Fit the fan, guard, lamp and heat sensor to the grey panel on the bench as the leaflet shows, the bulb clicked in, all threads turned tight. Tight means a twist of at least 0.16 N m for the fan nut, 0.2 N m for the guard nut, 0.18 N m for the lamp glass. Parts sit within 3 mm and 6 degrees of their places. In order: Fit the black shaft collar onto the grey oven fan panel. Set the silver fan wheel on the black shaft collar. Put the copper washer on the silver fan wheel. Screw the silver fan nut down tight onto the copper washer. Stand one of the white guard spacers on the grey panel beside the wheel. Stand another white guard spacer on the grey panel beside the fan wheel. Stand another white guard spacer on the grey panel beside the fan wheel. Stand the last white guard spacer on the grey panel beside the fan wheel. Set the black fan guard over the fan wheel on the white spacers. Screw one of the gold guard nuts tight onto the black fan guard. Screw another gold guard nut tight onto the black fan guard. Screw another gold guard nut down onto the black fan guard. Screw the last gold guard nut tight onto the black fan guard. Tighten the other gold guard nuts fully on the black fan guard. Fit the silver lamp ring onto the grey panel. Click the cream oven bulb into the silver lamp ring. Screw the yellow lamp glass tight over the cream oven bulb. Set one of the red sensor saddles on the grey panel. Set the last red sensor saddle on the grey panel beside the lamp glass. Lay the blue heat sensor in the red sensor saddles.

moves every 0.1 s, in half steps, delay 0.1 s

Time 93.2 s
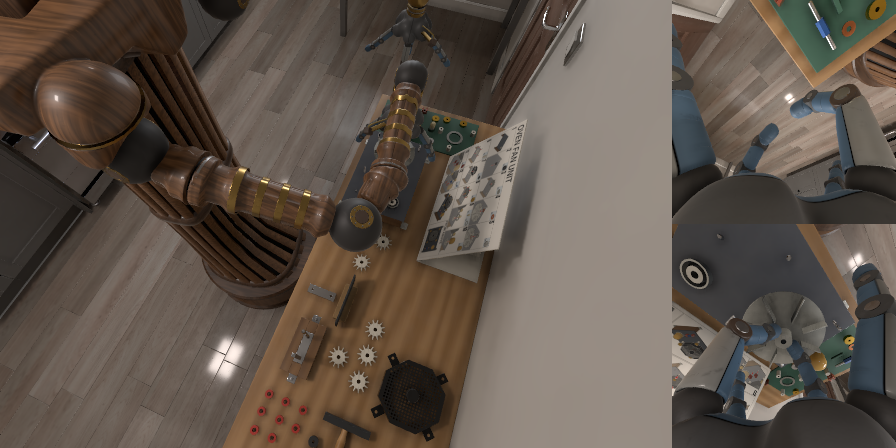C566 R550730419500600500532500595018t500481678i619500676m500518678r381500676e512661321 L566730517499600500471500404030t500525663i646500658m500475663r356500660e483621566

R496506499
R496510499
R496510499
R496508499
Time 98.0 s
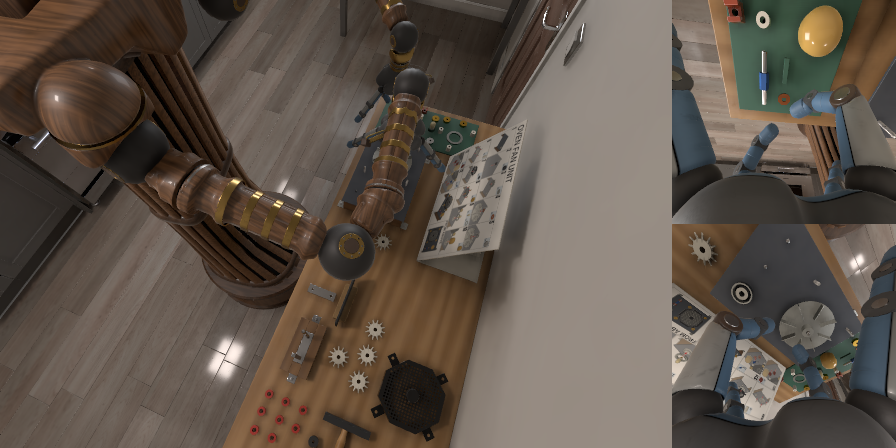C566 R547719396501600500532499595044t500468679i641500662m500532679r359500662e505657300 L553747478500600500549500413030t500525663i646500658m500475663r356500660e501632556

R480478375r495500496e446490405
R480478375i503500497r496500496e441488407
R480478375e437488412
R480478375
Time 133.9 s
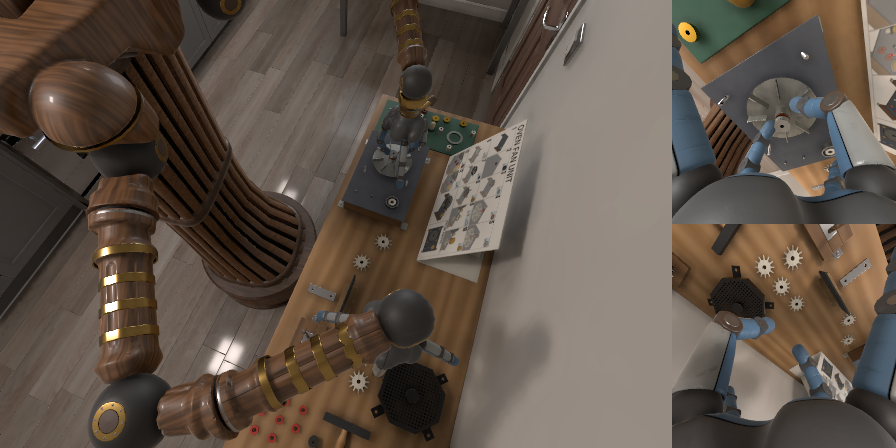C566 R530700271500600500532500595044t500468679i646500657m500532679r354500657e430640240 L554736423499600500600501492037t500525679i645500658m499468682r357500660e532635520

L431498513m503511495
L435498502m501500500
L470498493m498496502
L496500482
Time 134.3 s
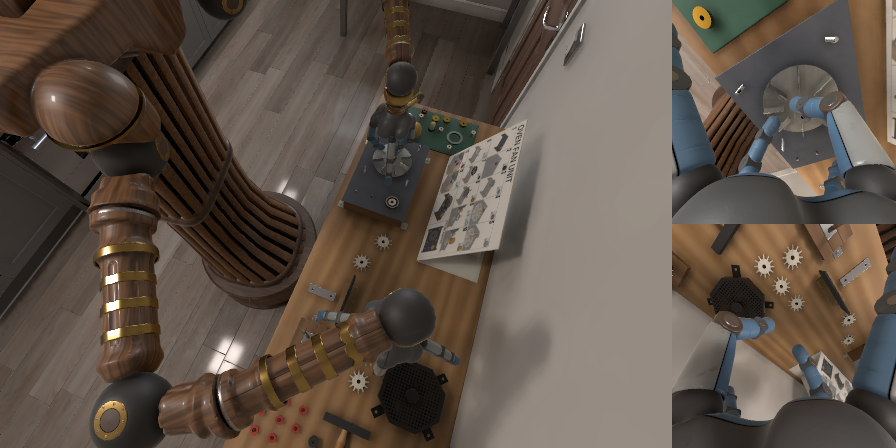C566 R530700271500600500532500595044t500468679i646500657m500532679r354500657e430640240 L545736425500600500600500492026t500525679i645500658m502480677r357500660e530634524

L504500472m499496501
L501498464
L497498463t500496498
L517500472t500492496
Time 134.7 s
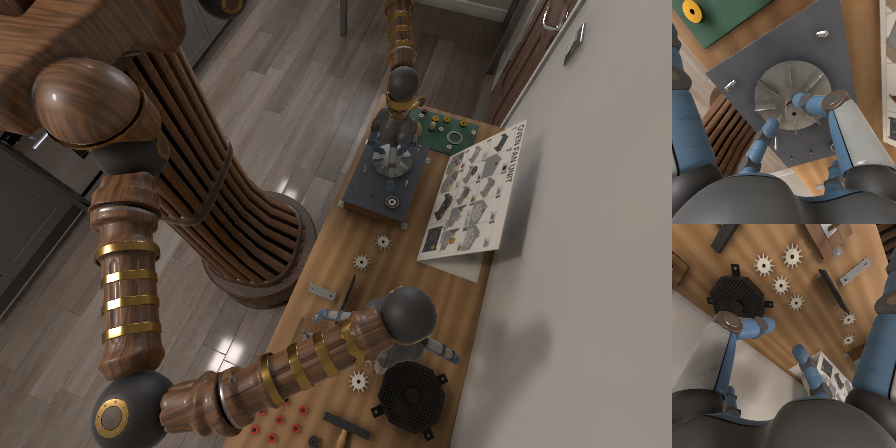C566 R531700272500600500532500595044t500468679i646500657m500532679r354500657e431640240 L547736420500600500600500493037t500532682i645500658m500476678r357500660e532635520

L546498485t500490496
L544498502
L520500514t500500501
L508500524t500502501m501505499
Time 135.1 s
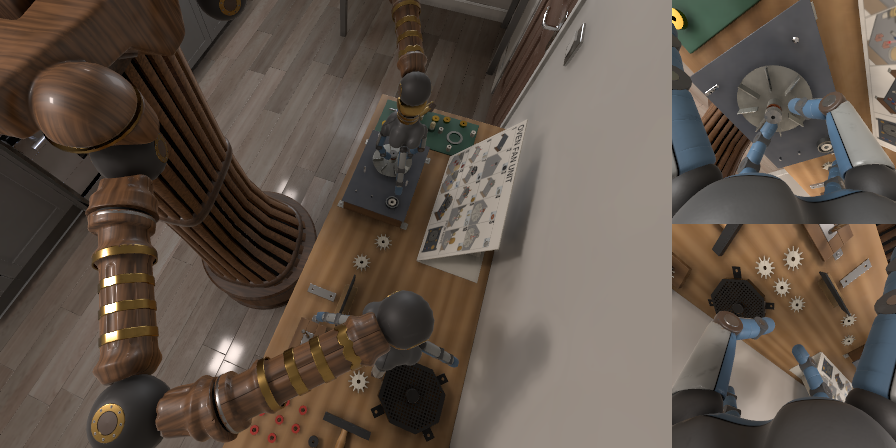C566 R530700270500600500532500595044t500468679i646500657m500532679r354500657e430640240 L553736417499600500600501492033t500522678i645500658m498469680r357500660e534635515

L509500533m504508498
L508502529m505510497
Lt500501500m506514495
Lm506516494
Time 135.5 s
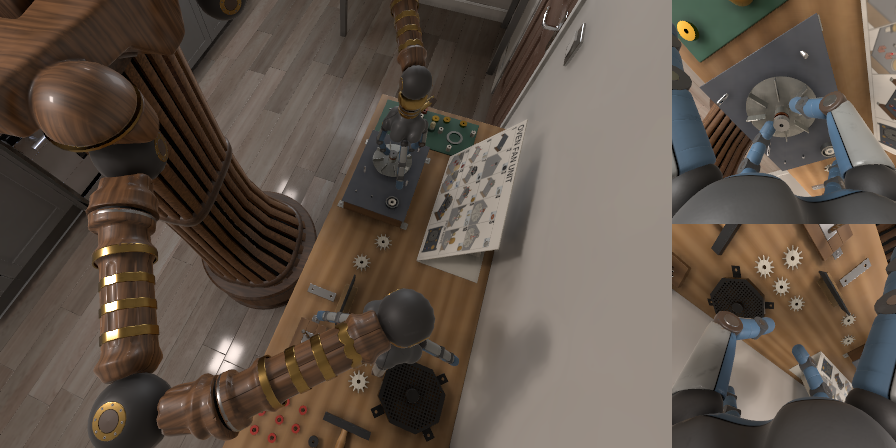C566 R530700271500600500532500595044t500468679i646500657m500532679r354500657e431640240 L554736422499600500600501492037t500524679i645500658m499468682r357500660e532635520

Lm504516494
Lm501515494
hold
L503496510
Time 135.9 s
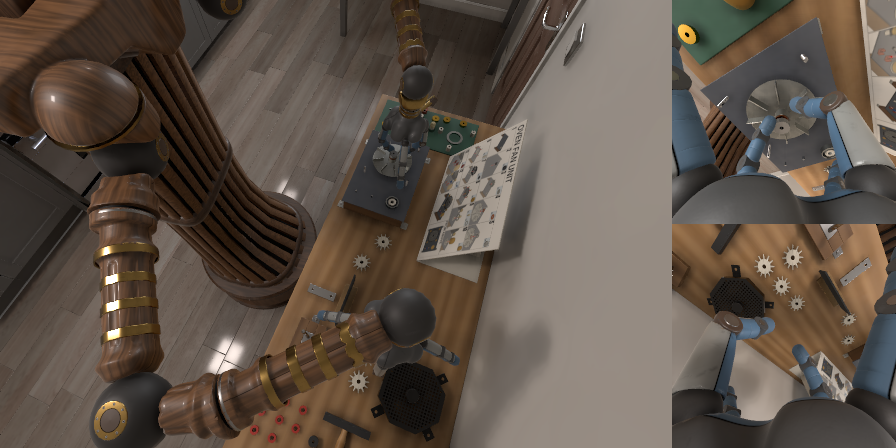C566 R530700271500600500532500595044t500468679i646500657m500532679r354500657e431640240 L555737422500600500600500492028t500525679i645500658m506477679r357500660e532635520

L501496520
L465498519m496504498
L427500513m496496502
L438500500m497492503
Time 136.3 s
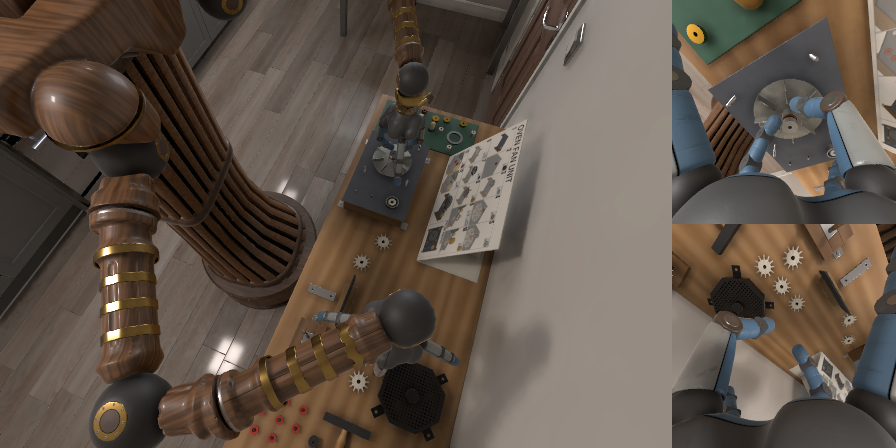C566 R530700271500600500532500595044t500468679i646500657m500532679r354500657e430640240 L550736425500600500600500492021t500525679i645500658m502484675r357500660e531634522

L476498491
L499500480m500495502
L505500470
L501498464
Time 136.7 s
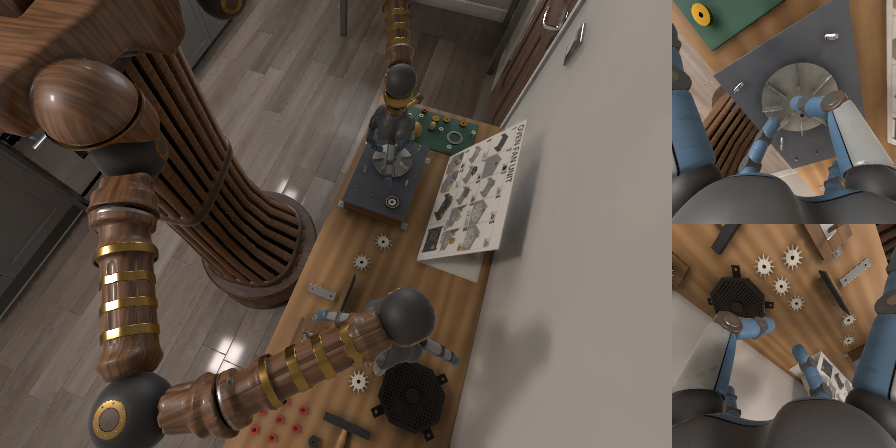C566 R530700272500600500532500595044t500468679i646500657m500532679r354500657e431640240 L546737423500600500600500493033t500528680i645500658m500476679r357500660e531634521

L497498463t500495498
L519500473t500491497m500499500
L547498488t500490496
L544498503t500495498
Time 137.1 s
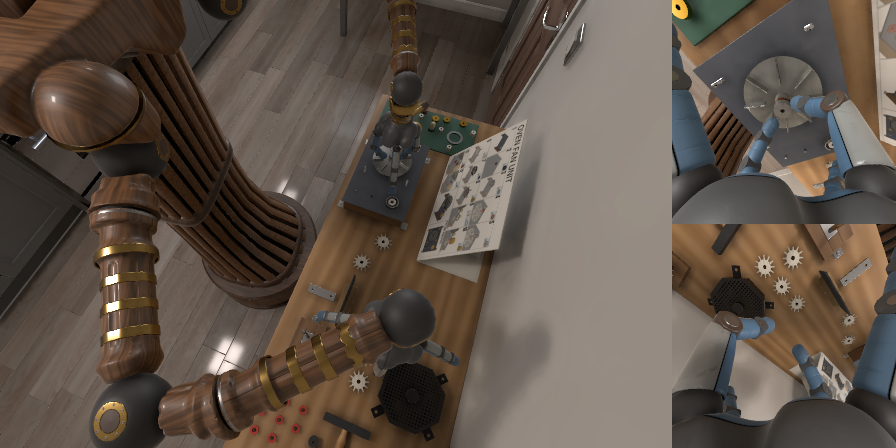C566 R530700271500600500532500595044t500468679i646500657m500532679r354500657e430640240 L550737417500600500600500492029t500525679i645500658m500476679r357500660e534635516

L519500513t500501500
L510500525t500502501m502506498
L509500533m504508497
L512502536t500501501m506510497
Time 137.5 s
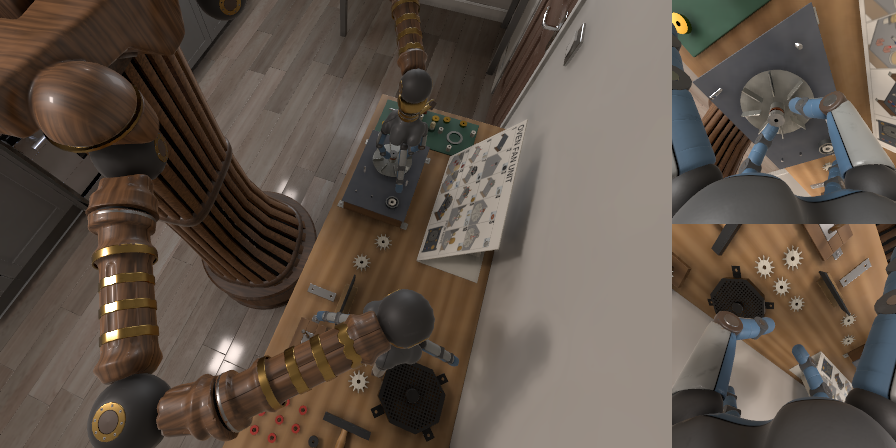C566 R530700271500600500532500595044t500468679i646500657m500532679r354500657e430640240 L553736420499600500600501492039t500524679i645500658m494466682r357500660e533635518

L509502533m506514495
L470500523m505515494
L427498513m502508497
L438498500m500499501
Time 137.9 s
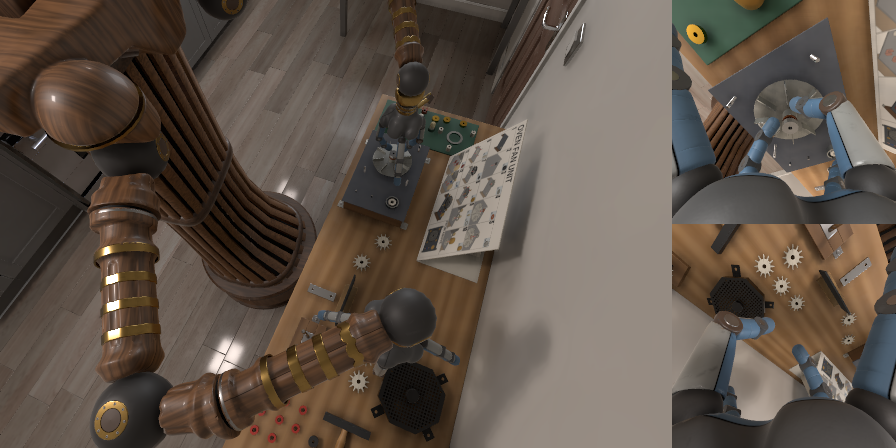C566 R531700271500600500532500595044t500468679i646500657m500532679r354500657e431640240 L550737425500600500600500492026t500525679i645500658m502479677r357500660e531634522

L474498490m498496502
L499500480m498496502
L505500470t500499499m499497501
L501500462
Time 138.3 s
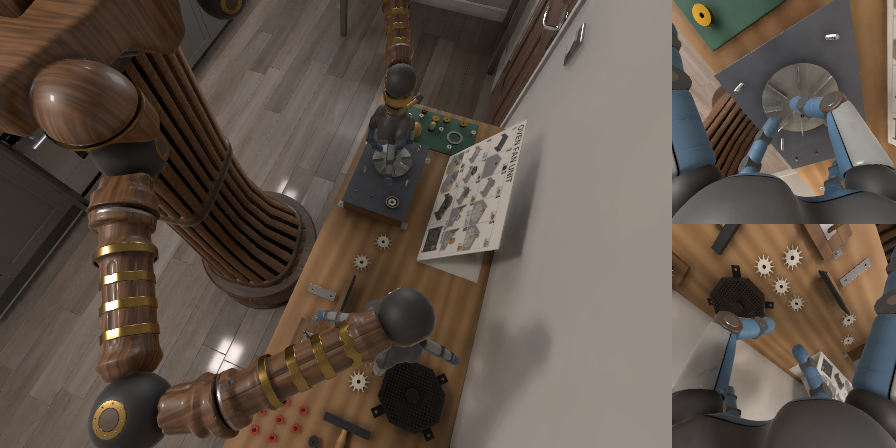C566 R530700272500600500532500595044t500468679i646500657m500532679r354500657e431640240 L546737423500600500600500494031t500527680i645500658m500476679r357500660e531634521

L498498461
L519498466t500494497
L547498483t500491496
L542498501t500495498
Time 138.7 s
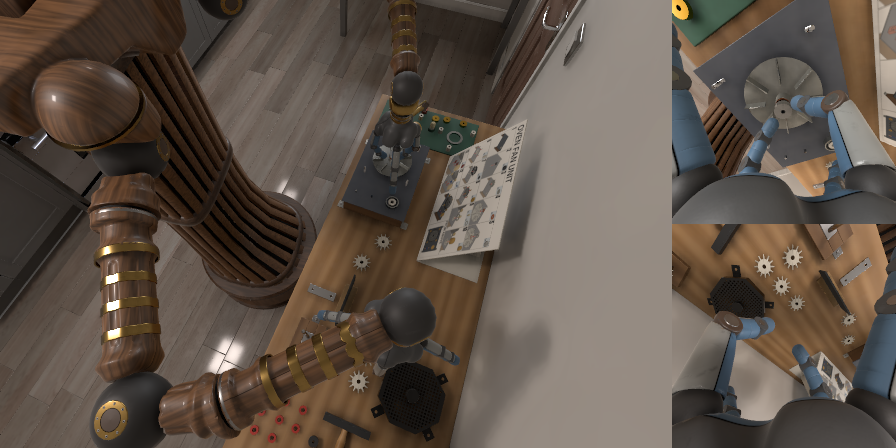C566 R530700271500600500532500595044t500468679i646500657m500532679r354500657e430640240 L551737417500600500600500492030t500524678i645500658m500474679r357500660e534635515

L518498515t500499500
L509500527t500501501m502505498
L510500536t500502501m505507497e490504522
L511500538m506510497e487506523
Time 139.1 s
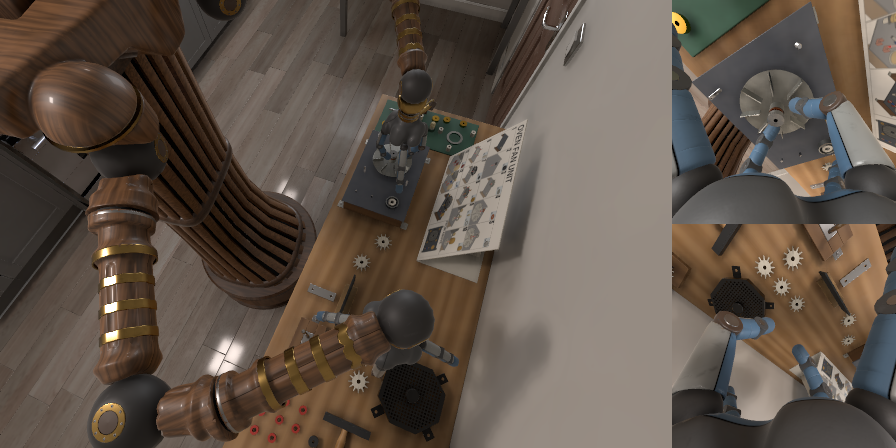C566 R530700271500600500532500595044t500468679i646500657m500532679r354500657e430641240 L554736420499600499600501492037t500524678i645500658m487467681r357500660e533635518

L508500537m512512496
L473502533m518515496
L435502520m515519493
L441498504m506506498
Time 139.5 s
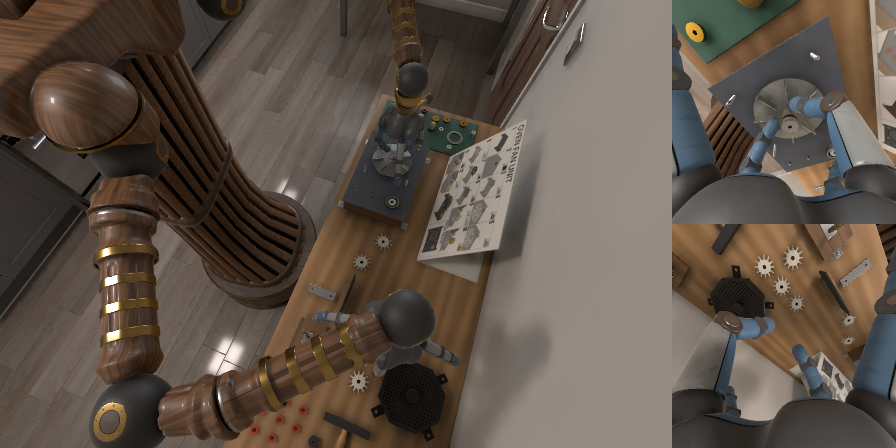C566 R530700272500600500532500595044t500468679i646500657m500532679r354500657e431640240 L548737425500600499600500493026t500525679i645500658m500479677r357500660e530635524

L474498490m500497501
L498500478m498494502
L504500472
L502498473
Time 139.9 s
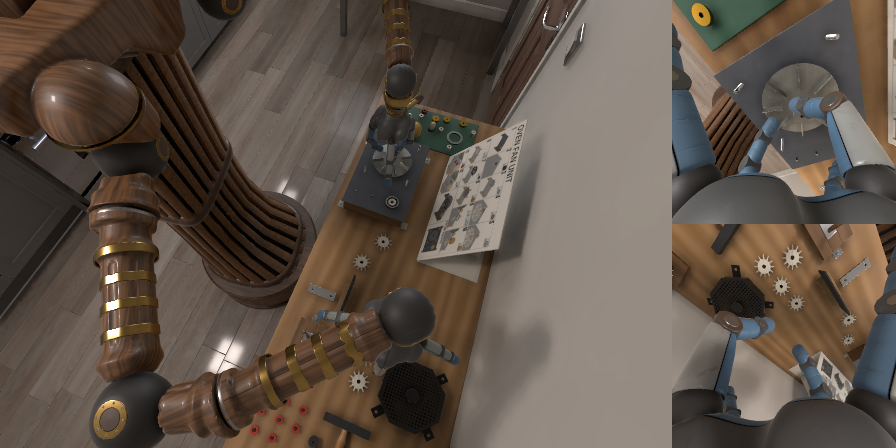C566 R530700272500600500532500595044t500468679i646500657m500532679r354500657e431640240 L545737424500600501600500493027t500523678i645500658m501477678r357500660e531635522

hold
Lt500504502
Lt500505502
L496496475t500505503
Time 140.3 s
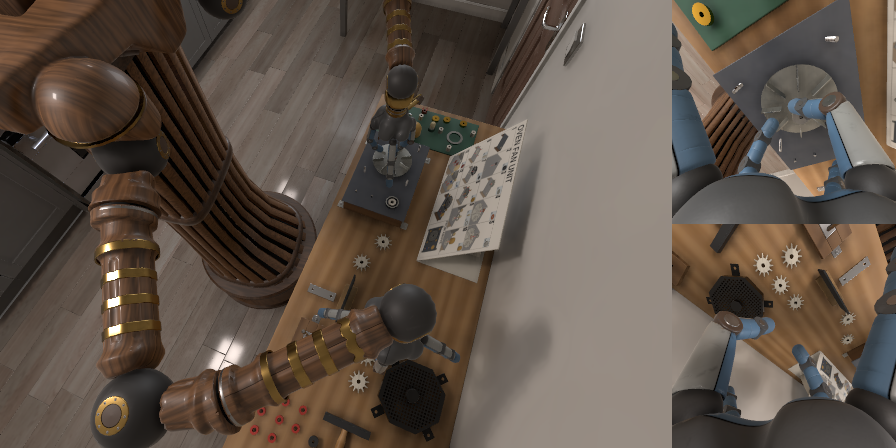C566 R530700272500600500532500595044t500468679i646500657m500532679r354500657e431640240 L546737424500600501600500495027t500522677i645500658m500475678r357500660e531635521

L497496467t500506503
L500498455
L524498453t500506502
L549498454t500506502
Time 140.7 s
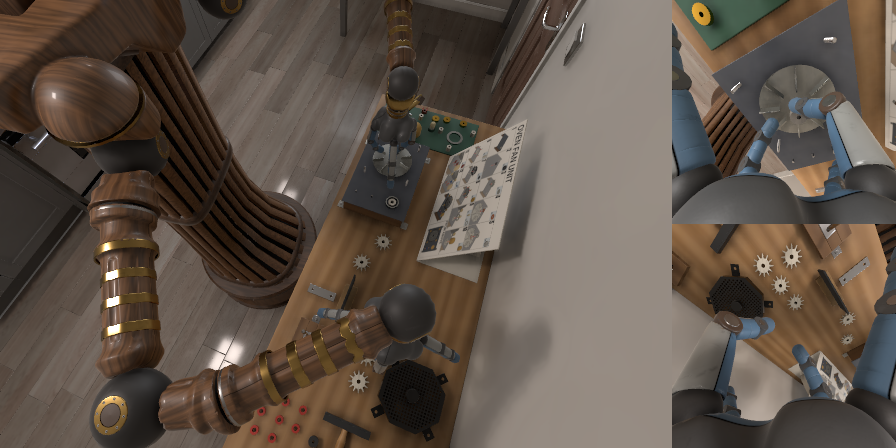C566 R530699272500600500532500595044t500468679i646500657m500532679r354500657e431640240 L548737420500600500600500495033t500528680i645500658m500475678r357500660e533635517

L542500484
L518498509t500497499m500501500
L506496530t500496499m500506498
L506498541m501509498
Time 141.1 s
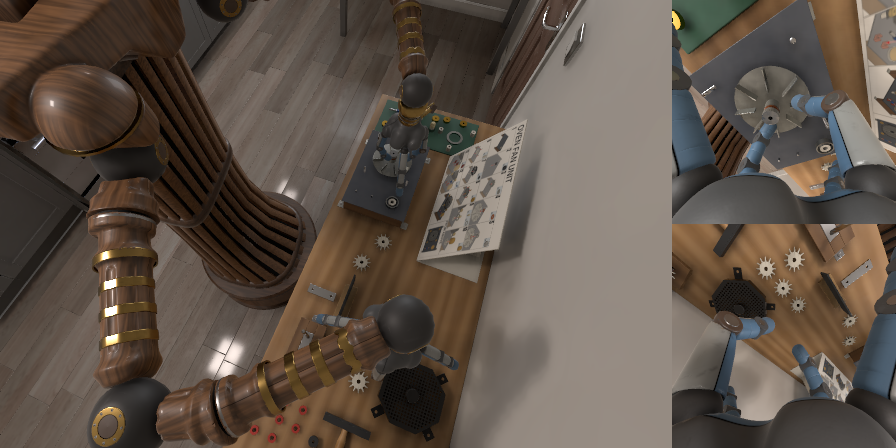C566 R529700270500600500532500595044t500468679i646500657m500532679r354500657e430640239 L554737417499600500600501492039t500526680i645500658m495468681r357500660e534636516

L511500540m505510496
L508500535m507514495
L473500526m508517494
L431498515m506514495
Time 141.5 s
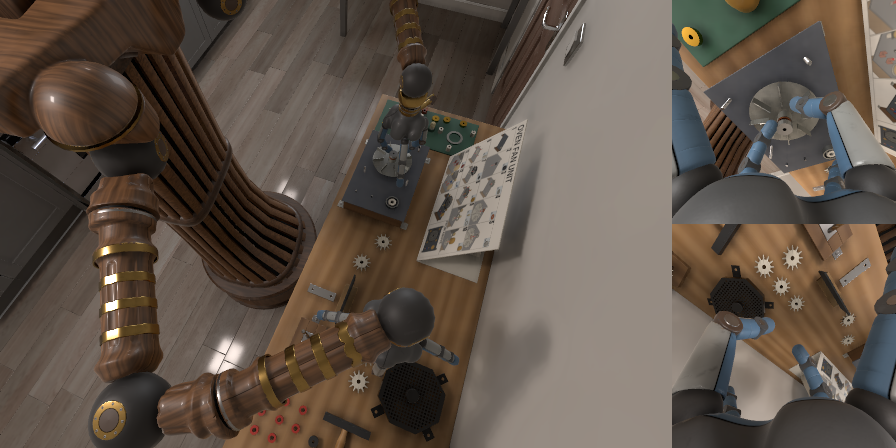C566 R530700271500600500532500595044t500468679i646500657m500532679r354500657e431640240 L554737424500600500600500492031t500525679i645500658m498475679r357500660e531635521

L439498503m503501500
L474498490m501496502
L497498480m498494502
L504500472t500499499
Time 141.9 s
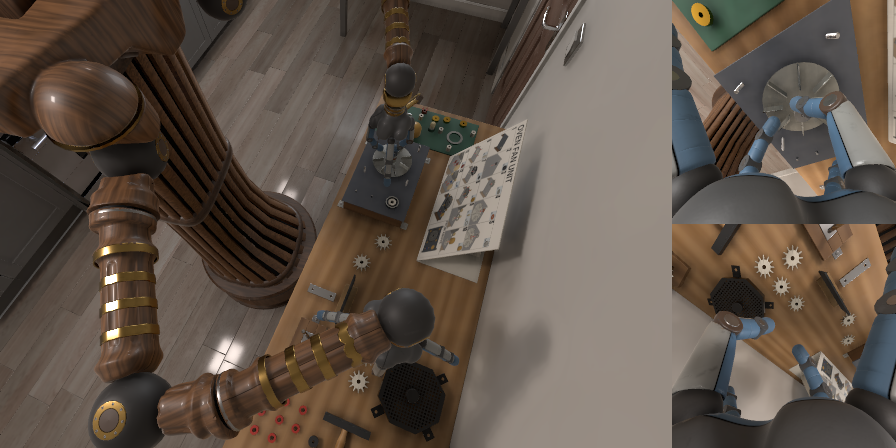C566 R530700271500600500532500595044t500468679i646500657m500532679r354500657e430640240 L545737424500600501600500493028t500525679i645500658m501478678r357500660e531635522

L503500465
L498498459m500499500
L508496462496494500500t500502501
L523496468496484500500t500503501
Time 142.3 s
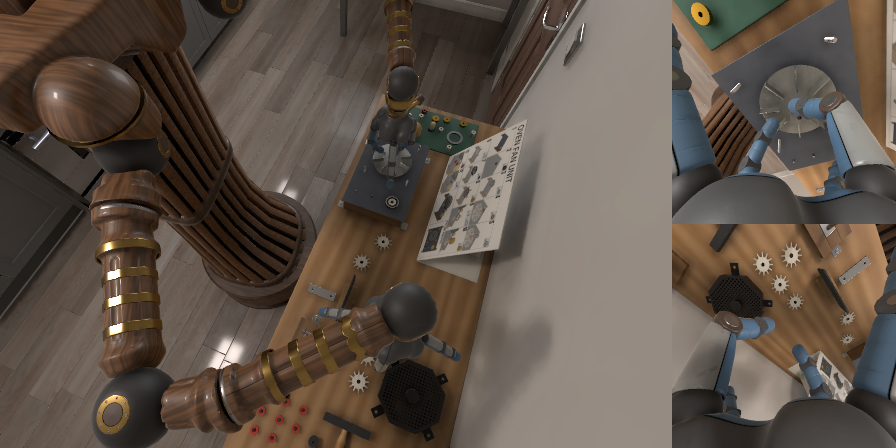C566 R531699273500600500531500595044t500468679i646500657m500532679r354500657e431640240 L546737423500600502600500496027t500523678i645500658m500476679r357500660e532635520

L517498477498480499500
L507498498500478500500t500499500
L500498511498476499500
L499500515498476499500
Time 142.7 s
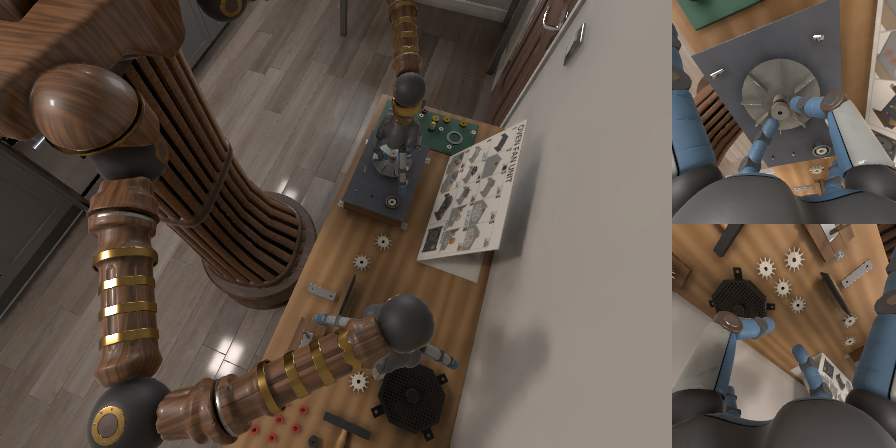C566 R530700270500600500532499595044t500468679i646500657m500532679r354500657e430640239 L550737418500600500599500515030t500525679i645500658m500476679r357500660e533636517

L498500510498484499500t500499500
hold
hold
Lt500497500m500502501r497500497
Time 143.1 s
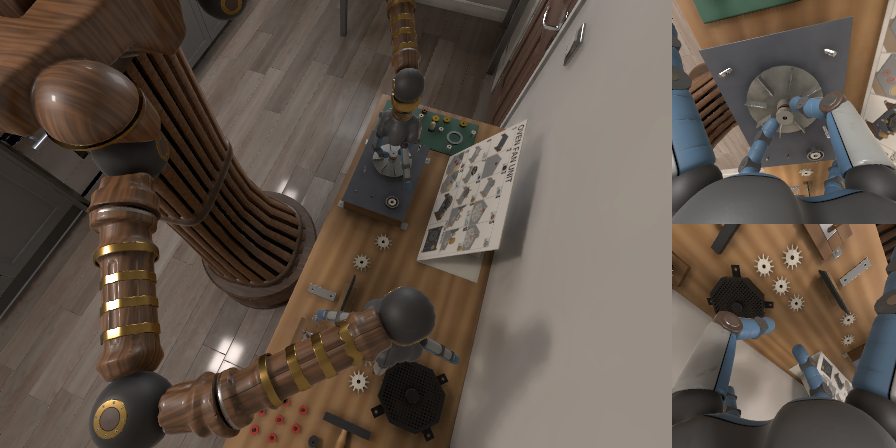C566 R530700271500600500532500595044t500468679i646500657m500532679r354500657e430640240 L550737420500600499598500522029t500525679i645500658m500476679r357500660e533637519

Lt500494500m500504501
Lm500505500
Lt500494499m500506499
Lt500498499m500503499
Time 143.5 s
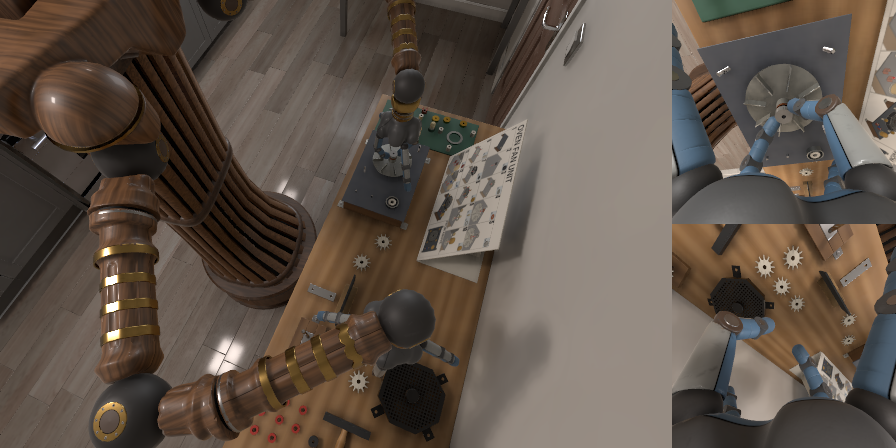C566 R530700271500600500532500595044t500468679i646500657m500532679r354500657e430640240 L550737419500600500598500522022t500520680i645500658m500478680r358500661e533637519

Lt500490494i497500503m500515492r498500498
Lt500481488i494500505m500528482r501500501
Lt500474483i492500506m500537473r505500504
Li492500506r507500506
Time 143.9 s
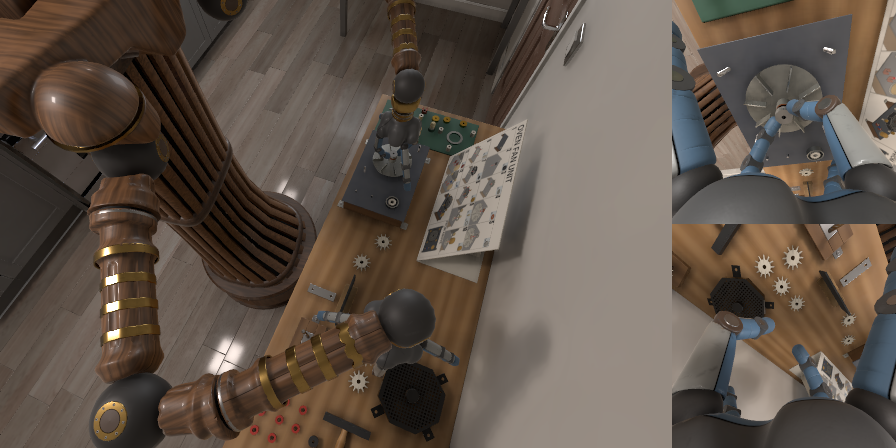C566 R530700271500600500532500595044t500468679i646500657m500532679r354500657e430640240 L550737419500600500598500522019t500519678i642500661m499480679r360500663e533637519

L497498503500510500500i492500506m502535475r508500506
L497498503500522500500i492500505r507500505
L497498503500526500500i492500505r505500503
L497498501500526500500i492500505m505535475r502500501
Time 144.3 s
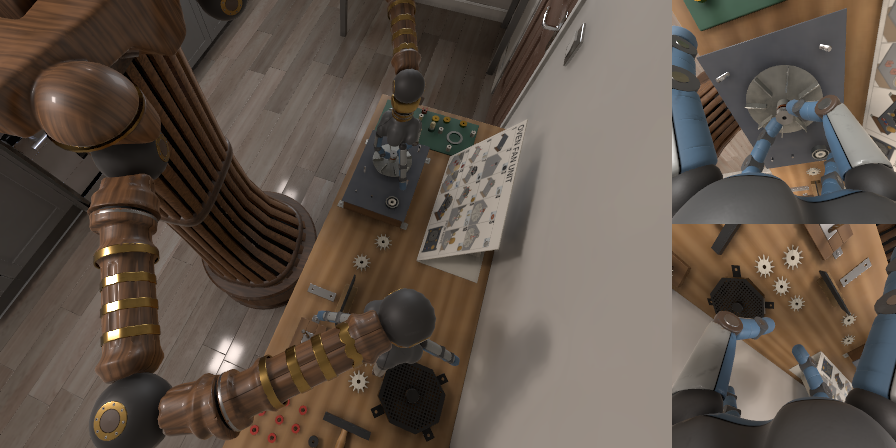C566 R530700271500600500532500595044t500468679i646500657m500532679r354500657e430640240 L550737420500600500599500512018t500518678i632500668m496481678r370500671e533637519

L497496501500526500500i492500505
L497496501500528500500i492500504m508535475
L497498501500528500500i492500504m509535475
L497498501500528500500t499475484i493500504m510535475
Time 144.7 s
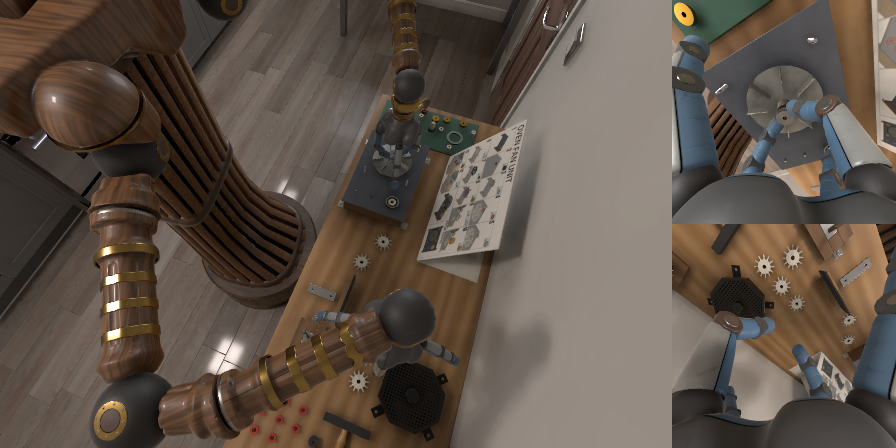C566 R530700271500600500532500595044t500468679i646500657m500532679r354500657e430640240 L550737420500600500599500490018t500518678i621500674m494480678r376500674e533635518

L499498504500528500500
L500498506500526500500t499476484i496500502m510535475
L499496508500526500500
L499496508500524500500t499476484m511535475
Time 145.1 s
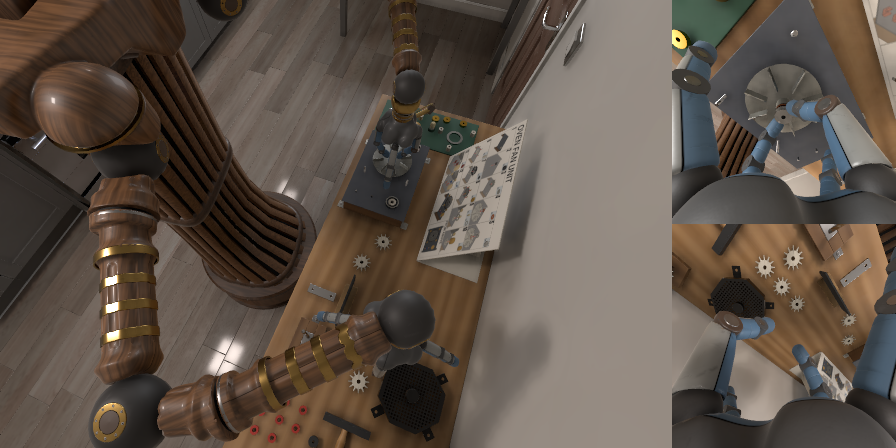C566 R530700271500600500532500595044t500468679i646500657m500532679r354500657e430640240 L550737419500600500595500470017t500518678i616500677m495481678r376500674e533634518

L500498506500516500500t498476485
Lt498476484m508534476
Lt498476484
Lt498476484
Lt499480488m504528482r495500497
L498498506500494500500t500492496m503511494r498500499
